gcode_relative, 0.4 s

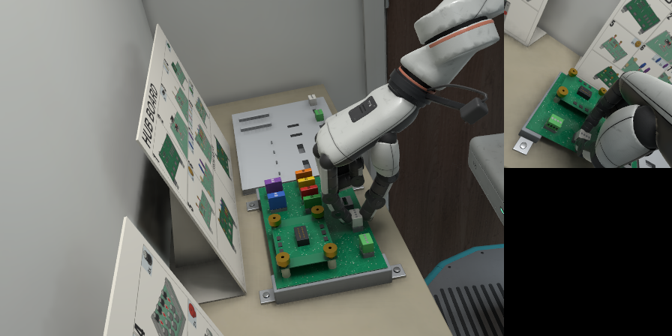R 466 220 47, 5 3 -100, 100 6 5, 0, tips 21 51 175, 23 82 177, 9 64 89, -14 61 80, -31 59 72. Camera 528 809 561, 11 -82 -57, -99 -2 -17

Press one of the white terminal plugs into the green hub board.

G91 G1 X0.2 Y-0.5 Z-6.6 A0.0 B0.0 C0.0 S0.0
M100 (thumb) -1.8 0.0 -0.2
